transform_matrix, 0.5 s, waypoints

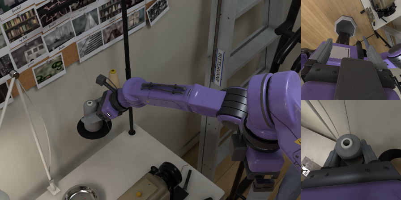R 727 -508 356, 78 -14 -61, -18 -98 0, 52. L 352 -66 672, 0 0 -100, 0 -100 0, 94. Camera 536 279 1248, -1 -69 -73, -100 2 0
right matrix: 0.597 -0.177 0.782 0.727 -0.110 -0.984 -0.139 -0.508 0.794 -0.003 -0.608 0.356; gripper: 0.052
left matrix: 1.000 0.001 0.001 0.352 0.001 -1.000 -0.001 -0.066 0.001 0.001 -1.000 0.672; gripper: 0.094

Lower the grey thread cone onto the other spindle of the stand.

right matrix: 0.603 -0.178 0.778 0.727 -0.106 -0.984 -0.143 -0.508 0.791 0.004 -0.612 0.354; gripper: 0.086
left matrix: 1.000 0.001 0.001 0.353 0.001 -1.000 -0.001 -0.066 0.001 0.001 -1.000 0.672
